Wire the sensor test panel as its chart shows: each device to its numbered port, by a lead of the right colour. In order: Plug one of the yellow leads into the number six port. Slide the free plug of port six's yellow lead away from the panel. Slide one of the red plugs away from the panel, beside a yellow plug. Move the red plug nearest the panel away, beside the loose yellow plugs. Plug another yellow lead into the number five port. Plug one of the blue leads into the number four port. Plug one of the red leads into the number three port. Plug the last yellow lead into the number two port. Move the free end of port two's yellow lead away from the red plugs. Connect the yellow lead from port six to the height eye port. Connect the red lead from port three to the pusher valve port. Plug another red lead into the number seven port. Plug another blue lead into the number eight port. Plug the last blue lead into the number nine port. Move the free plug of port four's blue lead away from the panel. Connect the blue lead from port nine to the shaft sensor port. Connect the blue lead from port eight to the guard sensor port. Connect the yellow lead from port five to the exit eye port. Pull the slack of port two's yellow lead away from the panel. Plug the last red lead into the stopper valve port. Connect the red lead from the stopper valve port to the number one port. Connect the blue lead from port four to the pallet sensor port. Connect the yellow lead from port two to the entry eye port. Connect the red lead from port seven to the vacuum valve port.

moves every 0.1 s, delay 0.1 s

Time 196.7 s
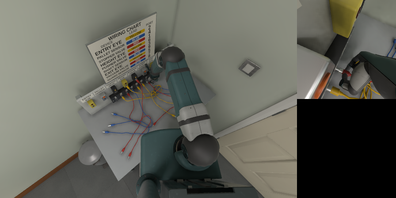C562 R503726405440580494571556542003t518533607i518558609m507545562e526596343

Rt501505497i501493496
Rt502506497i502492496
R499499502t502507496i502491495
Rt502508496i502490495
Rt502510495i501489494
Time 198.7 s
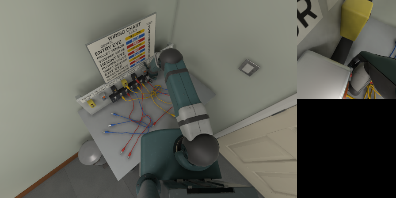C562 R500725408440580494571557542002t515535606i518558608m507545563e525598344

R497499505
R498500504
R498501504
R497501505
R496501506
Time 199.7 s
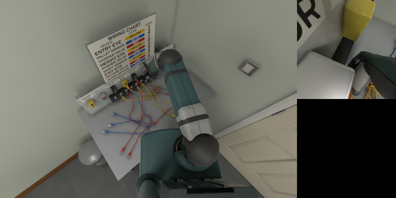C562 R499726410440580494571557542001t513535605i518557608m507545563e524599344

hold
hold
R497500505500500500500t504510496i502489495
R500500501t501500500i500499500
R500501500t500498500i500502500
Rt500496500i500504500
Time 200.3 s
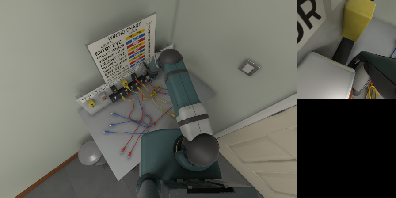C562 R500725409440580495571557542002t512535605i518558608m507545563e525599344

Rt501492500i499508499m500499503
Rt503491501i499508499m500499507
Rt504496501i499505499m500498507
R501499500t503500501i500501500m500500506
R502499500t502502500m500500504
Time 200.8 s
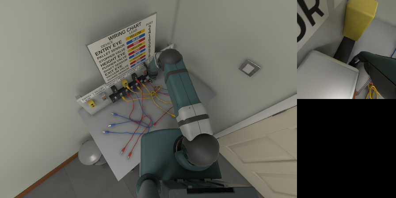C562 R500726409440580494571556542015t515525606i517567607m507544569e525599343

R502499500t501501500m500500503
hold
hold
Rm500500501
hold
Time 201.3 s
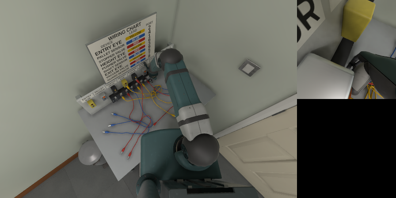C562 R500725409440580494571556542013t517527606i517567608m507543573e525598343

hold
hold
Rm499500500
hold
hold
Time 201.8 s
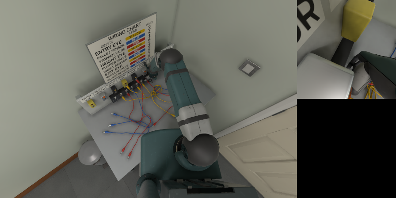C562 R500725409440580494571556542013t517527606i517567608m506543574e525598343

Rm500501501
hold
hold
hold
hold
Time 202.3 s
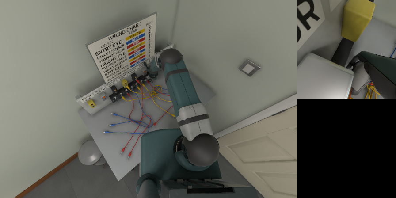C562 R500725409440580494571556542013t517527606i517567608m506544574e525598343

hold
R504496499500501500500
R509492497500502500500t500503499i500497499m500500499
R515488492500502500500t501507498i501494498m500500497
R519487487501502500500t501510496i501491496
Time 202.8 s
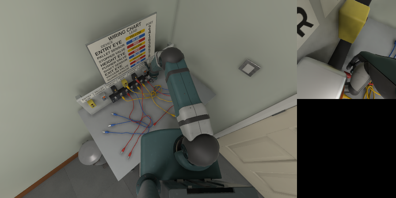C562 R502724408440580495572556541013t517528606i517567607m506544574e527596343

R526488484502500499500t501500500i500499500m500500501
R533489483503496498500t500496502i499503502
R542492485506489496500
R550495488508483493500m500500501
R557498492510477490500
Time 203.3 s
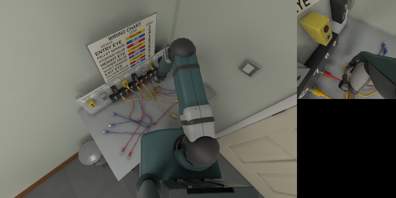C562 R515718401442581497571553546008t518531606i518563607m506544574e535585341

R562499495512473486500
R564500496513471483500
R564500497512472480500
R564502497510473478500
R563505496509474476500
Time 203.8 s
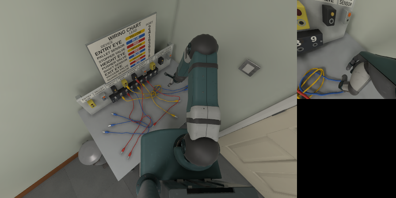C562 R551718397470595493547521586009t518530606i518564607m506544574e553581340

R561510496508475474500
R557514496506477475500
R546519497504482478500
R535522497502487483500
R521521498501493490500
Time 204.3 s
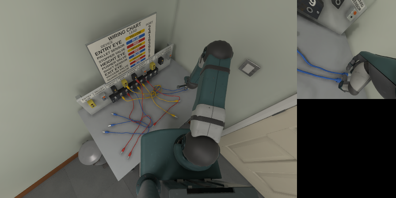C562 R582724396515599502510496599009t518530606i518564607m506544574e568588340

R510518498501497495500
R504511499
hold
hold
hold
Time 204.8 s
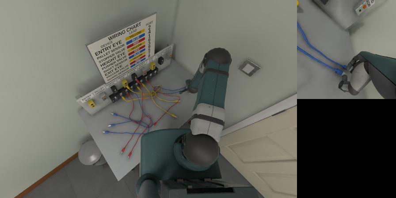C562 R588731396524597505502495600009t518530606i518564607m506544574e571596341

hold
hold
R499500500
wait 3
R497504500500493494500
R494508500500487490500
R493511500501488490500
R495512500501492493500
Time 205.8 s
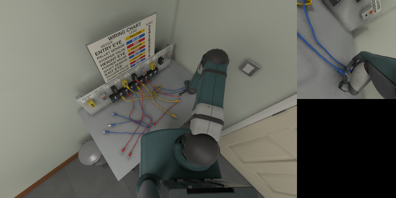C562 R587733396531595507492495600009t518530606i518564607m506544574e570598342

R498512500500496496500
R499510500
R499506500
R500503500500500500500
R500503500t501499501
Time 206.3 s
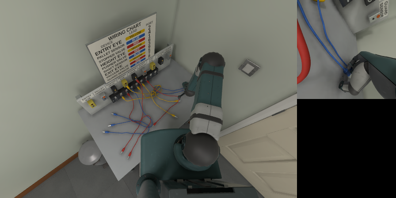C562 R586738396537592510484495599009t517530606i518565607m506544574e569603344

hold
hold
Rt501500501
R500502500t501504501i500495501
hold
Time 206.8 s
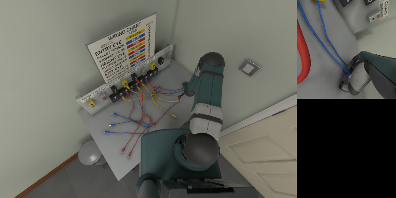C562 R586737396537592510484495599009t517530606i518564607m506544574e569603344

R501501500i501495500
Rt501503500i501495500
Rt500499499i500498499
Rt501504498i501494497m500500498
Rt501508496i502490495m500500497
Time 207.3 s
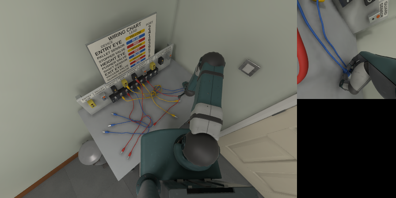C562 R586737396537592511484495599004t517533606i518560608m506544574e569603343

Rt501509496i502490495m500500497
R503501497500503502500t501509496i502490495m500500497
R507500495500506504500m500500497
R514500491499510507500m500500497
R518500486499514509500m500500497
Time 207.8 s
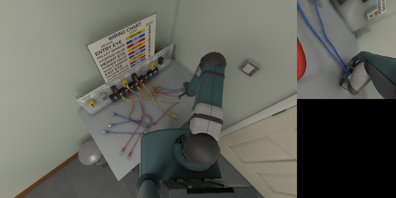C562 R588737395533594509490494599002t518535605i519559608m506544569e570603343

R520499480500518512500t500505498i501492497m500500497
R519500475502521513500t500502499i500494498m500500497
R517501471503523514500t500503499m500500497
R514501469504524515500t500506498i501493497
R509501468506525515500t500507497i501492496m500501498
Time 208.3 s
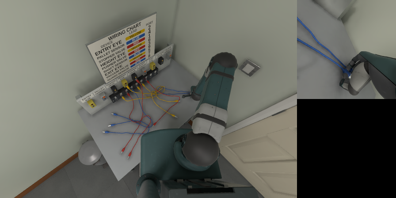C562 R596737382512599503528494596002t518534606i518559608m506544564e579600339

R504501467507525515500t501508497i502491496
R500502467508523515500t501509496i502490495
R496502470509521513500t501510495
R492502474508517511500
R489502478507513509500i501490495
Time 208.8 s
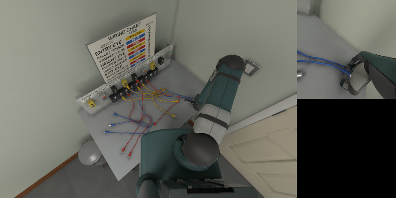C562 R595737367490598518566493575002t517534606i519558608m506545563e585600336

R488503482507510507500
R487503484506509506500
R488502487505507506500
R489502489504505504500
R493502493503503502500
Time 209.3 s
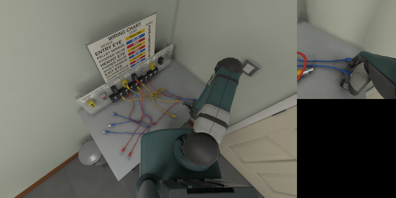C562 R589737359482593531579495562002t517534606i518558608m506545563e586604337

R497501498501501501500
hold
hold
Rt502507497i502492496
Rt501502499i501497499
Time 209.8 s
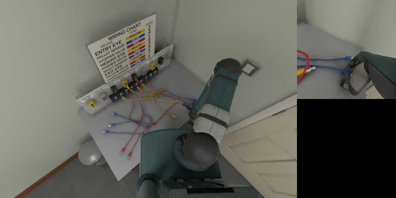C562 R588738357482593533580495560002t516534606i518558608m506545563e586605337

Rt500499500i500501500
R499502501t500496501i499503500
Rt500494501i499505499
Rt499489501i498511499m500499505
Rt500488502m500498507
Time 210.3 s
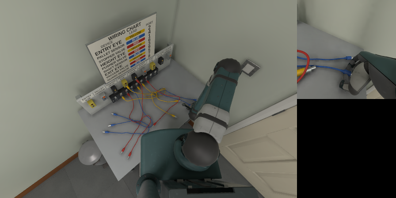C562 R588738358481593533580495560008t517531605i518563608m506545563e586605337

Rt500488502i499505500m500498507
Rt500492501m500500506
Rt499494501m500501504
Rt499497500i500499500
Rm500501504
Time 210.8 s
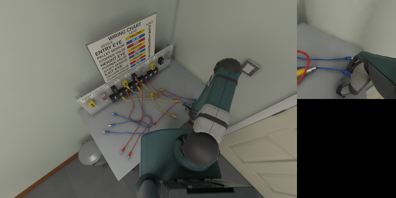C562 R588737358481593532580495560022t517519606i517570607m506543571e586605337

Rt499500499m500501504
R499502500t500501499m500501505
Rt500503500m500501505
Rt501505500
Rt500504501m500501504
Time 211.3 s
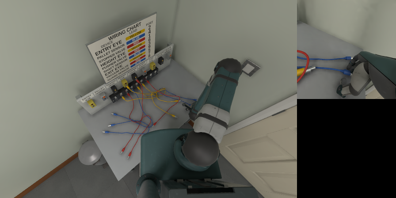C562 R588737357482593532580494560021t517521606i517569607m506543573e586605337

hold
Rm499501504
hold
hold
Rm500501504
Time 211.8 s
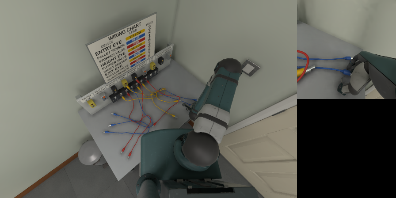C562 R589737357482593533580494560017t517524607i517569607m506543574e586605337

hold
hold
hold
hold
hold
hold
